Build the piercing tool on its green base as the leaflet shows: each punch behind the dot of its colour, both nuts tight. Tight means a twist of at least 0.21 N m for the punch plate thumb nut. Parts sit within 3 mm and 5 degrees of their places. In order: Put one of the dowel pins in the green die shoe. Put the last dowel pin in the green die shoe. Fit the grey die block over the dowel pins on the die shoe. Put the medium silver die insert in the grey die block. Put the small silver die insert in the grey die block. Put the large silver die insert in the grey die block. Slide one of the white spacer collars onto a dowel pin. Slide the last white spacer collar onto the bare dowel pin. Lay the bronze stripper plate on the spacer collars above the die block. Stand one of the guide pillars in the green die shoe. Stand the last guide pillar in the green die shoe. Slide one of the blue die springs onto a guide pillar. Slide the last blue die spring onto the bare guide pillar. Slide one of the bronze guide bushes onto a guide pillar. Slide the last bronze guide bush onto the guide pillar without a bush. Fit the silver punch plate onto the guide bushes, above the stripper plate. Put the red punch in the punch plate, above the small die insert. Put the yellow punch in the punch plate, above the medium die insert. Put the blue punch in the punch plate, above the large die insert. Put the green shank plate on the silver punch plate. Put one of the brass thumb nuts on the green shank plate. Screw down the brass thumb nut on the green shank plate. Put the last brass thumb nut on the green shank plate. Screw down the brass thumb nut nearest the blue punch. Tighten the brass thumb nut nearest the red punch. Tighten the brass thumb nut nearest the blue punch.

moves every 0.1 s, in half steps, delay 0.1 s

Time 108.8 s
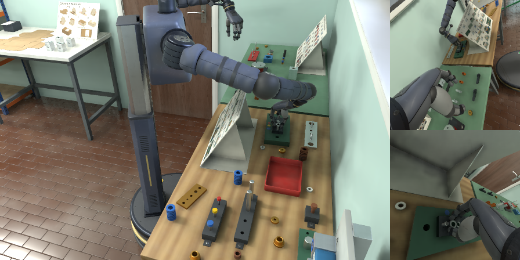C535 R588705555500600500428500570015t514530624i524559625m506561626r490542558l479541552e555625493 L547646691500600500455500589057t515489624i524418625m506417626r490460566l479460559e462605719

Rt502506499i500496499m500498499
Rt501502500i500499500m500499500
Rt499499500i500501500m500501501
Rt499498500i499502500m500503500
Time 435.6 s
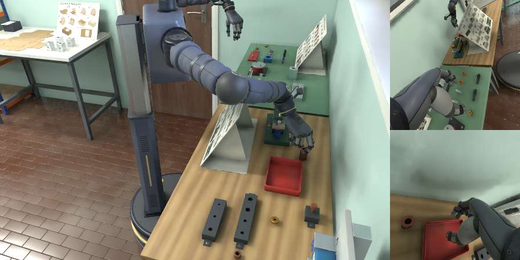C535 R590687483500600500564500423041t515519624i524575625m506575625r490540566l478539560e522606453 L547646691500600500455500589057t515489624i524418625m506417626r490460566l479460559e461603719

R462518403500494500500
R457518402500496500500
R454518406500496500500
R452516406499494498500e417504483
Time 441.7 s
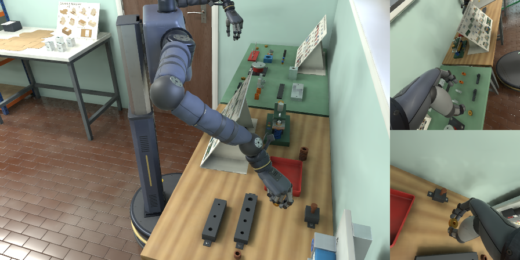C535 R561699434500600500580499440021t515529624i524564625m506566625r490543556l478542551e477602442 L547646691500600500455500589057t515489624i524418625m506417626r490460566l479460559e462604719

R519480584500464500500
R518480587503464501500
R519480591503466501500
R520478594500466500500
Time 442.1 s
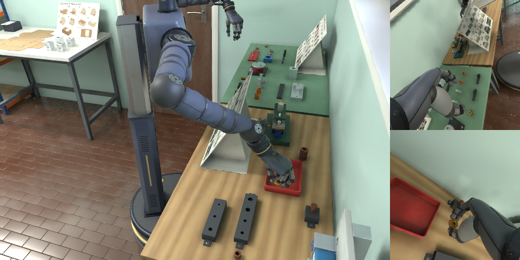C535 R565694452500600500593500463021t515529624i524564625m506566625r490543556l478542551e477601442 L547646691500600500455500589057t515489624i524418625m506417626r490460566l479460559e462604719

R524476597500466500500
R524476598502468499500
R522478598502470499500
R522478598500472500500
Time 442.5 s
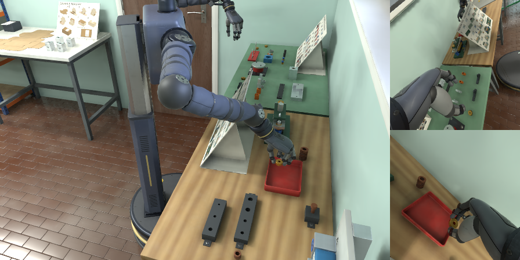C535 R570689473500600500599500488021t515529624i524564625m506566625r490543556l478542551e483602442 L547646691500600500455500589057t515489624i524418625m506417626r490460566l479460559e462604719

R522478598500476500500
R522476598500478500500
R522476598500478500500
R522476598502480499500
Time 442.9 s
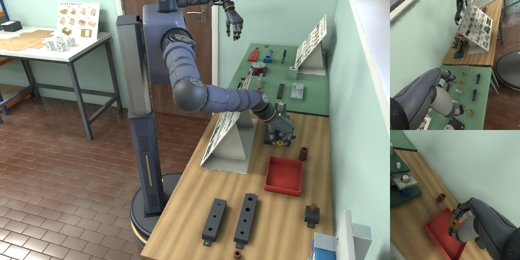C535 R575684495500600500600500507021t515529624i524564625m506566625r490543556l478542551e494606443 L547646691500600500455500589057t515489624i524418625m506417626r490460566l479460559e462604719

R522476598502484499500
R522476598500486500500e583516528
R522476600500488500500e589506534
R524476599500490500500e589506540
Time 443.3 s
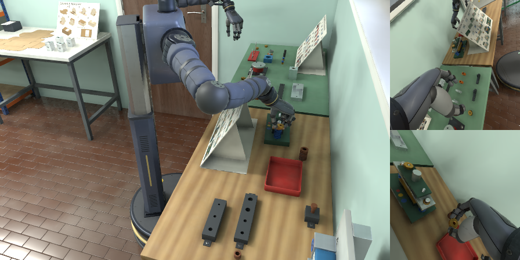C535 R579679517500600500598500520021t515529624i524564625m506566625r490543556l478542551e510610447 L547646691500600500455500589057t515489624i524418625m506417626r490460566l479460559e462604719

R522478598500492500500
R521482596500494500500
R519502584500496500500
R514522569
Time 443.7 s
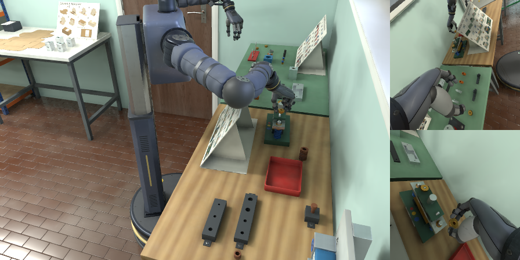C535 R584674538500600500596500526021t515529624i524564625m506566625r490543556l478542551e530612458 L547646691500600500455500589057t515489624i524418625m506417626r490460566l479460559e462604719

R509534539502498499500
R502534514
R498522501
R499508498500500500500
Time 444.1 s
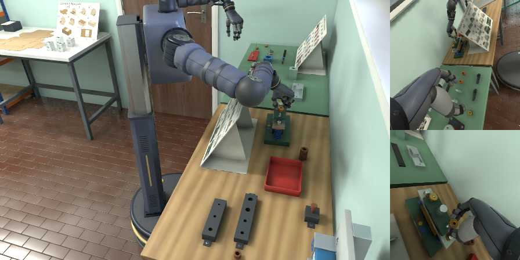C535 R587681549500600500596500528021t515529624i524564625m506566625r490543556l478542551e538616465 L548646691500600500455500589057t515489624i524418625m506417626r490460566l479460559e462604719

hold
hold
hold
R499498498
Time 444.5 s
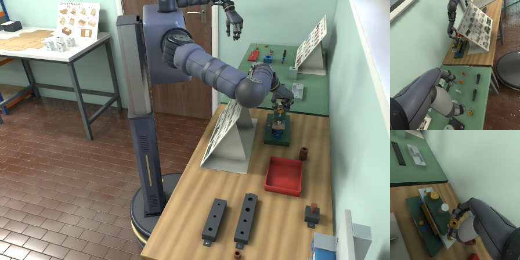C535 R587682548500600500596500528021t515529624i524564625m506566625r490543556l478542551e538617465 L547646691500600500455500589057t515489624i524418625m506417626r490460566l479460559e462604719

hold
hold
R500502500
R502504499
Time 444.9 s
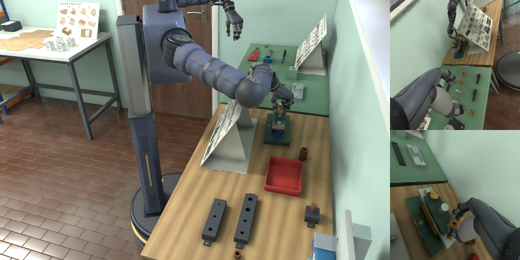C535 R586682548500600500596500528021t515529624i524564625m506566625r490543556l478542551e538617465 L547646691500600500455500589057t515489624i524418625m506417626r490460566l479460559e462604719

R502504499
R500506500
R500508500
R500510500
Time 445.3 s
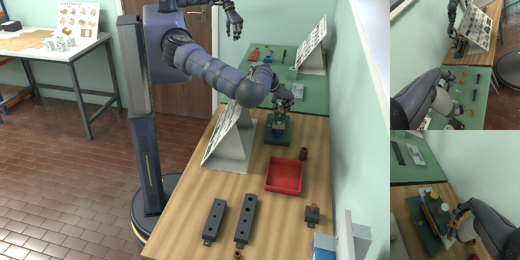C535 R587683548500600500596500528021t515529624i524564625m506566625r490543556l478542551e538617465 L547646691500600500455500589057t515489624i524418625m506417626r490460566l479460559e462604719

hold
R500502500
hold
Rt500512497i499494498
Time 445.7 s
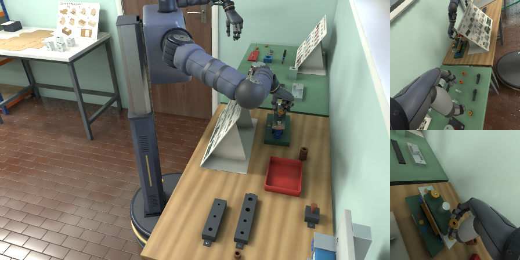C535 R587684548500600500596500528021t515529624i524564625m506566625r490543556l478542551e538618466 L547646691500600500455500589057t515489624i524418625m506417626r490460566l479460559e462604719

hold
R500502500
R500506500t500509498i500496499m500494498
R500506500t500503500i500499500m500498500
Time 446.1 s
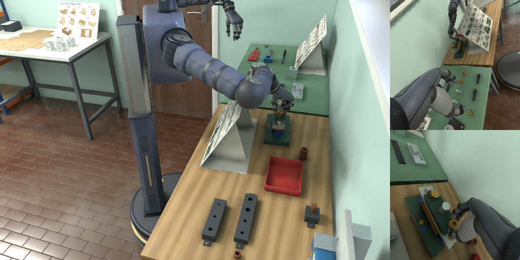C535 R587684548500600500596500528021t514529624i524563625m506565625r490543556l478542551e538618466 L547646691500600500455500589057t515489624i524418625m506417626r490460566l479460559e462604719

Rt500499500i500501500m500501500
Rt500499500i500503500m500502500
Rt500498500i500503500m500503500
Rt500499499m500502500
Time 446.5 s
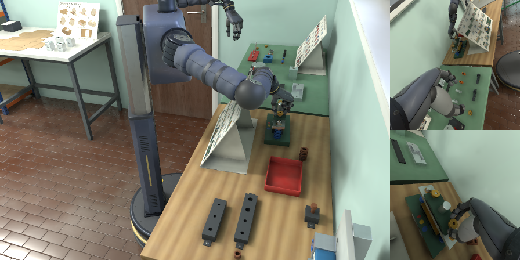C535 R587685548500600500596500528024t514527625i524565625m506567625r490543556l478542551e538619466 L547646691500600500455500589057t515489624i524418625m506417626r490460566l479460559e462604719

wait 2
Rr500499501l500500501
Ri500501500r500499502
Rr500498506l501498505
Ri500501500r500499504l500499503
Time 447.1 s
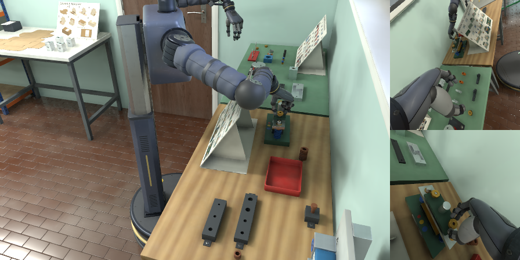C535 R587685548500600500596500528027t514526624i524567625m506569625r490542557l478542552e538619466 L547646691500600500455500589057t515489624i524418625m506417626r490460566l479460559e462604719

Ri500501500l501498506
Rr500500502
R499504498l501499504
R501508497t501502500i500497500m500496500r500499505
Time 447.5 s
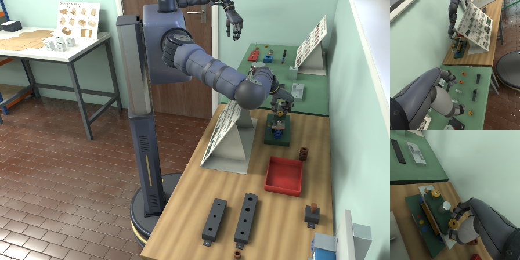C535 R587685548500600500596500528028t514526624i524568625m506569625r490541561l479539557e538619466 L547646691500600500455500589057t515489624i524418625m506417626r490460566l479460559e462604719

R501506497t501503500e503494501
Rt501503500i500496500m500495500
Rt500498500i500496500m500496500
Rm499500500
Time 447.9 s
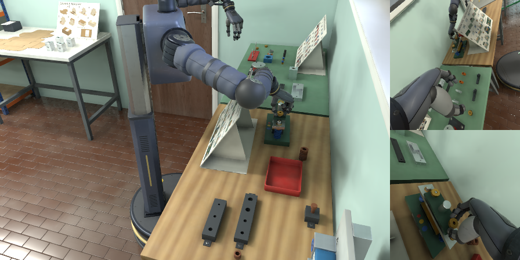C535 R587686548500600500596500528024t515526624i524565625m506565626r490540566l479539559e538618466 L547646691500600500455500589057t515489624i524418625m506417626r490460566l479460559e462604719

Rt500505499i499499500m500497499r500500499
Rt501513498i499496499m500495498r500500497l500500498
Rt502518496i499494498m500492497l501500497
R500500500500508500500t501515496i499493498r500500497
R502500499500546500500t501516496i499491498m499490497r500500497l501501497
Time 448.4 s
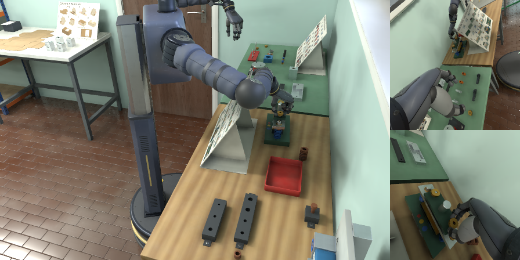C535 R587686548500600500596500527021t515528624i524564625m506564625r490540563l479539557e538618466 L547646691500600500455500589057t515489624i524418625m506417626r490460566l479460559e462604719

R502500499498586501500r500500497
R502500499498604501500r500500497l500500498e552538574
R499502498500608500500i498492497r500500497l500500498
R499500498499610498500e545536584
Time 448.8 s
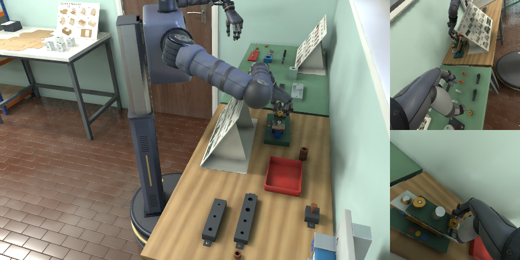C535 R587686548500600501594501465020t514528624i524562625m505563625r490540560l479540554e545624476 L547646691500600500455500589057t515489624i524418625m506417626r490460566l479460559e461604719

R499502498498610501500t503517495i498493497m500493496r500501498l500501498e545514586
R497502499497608503500e546484582
R497500499498600501500t502513497i499495499m500495498e540466569
R499498498497562499500t500504499i500498500m500498500e524472541
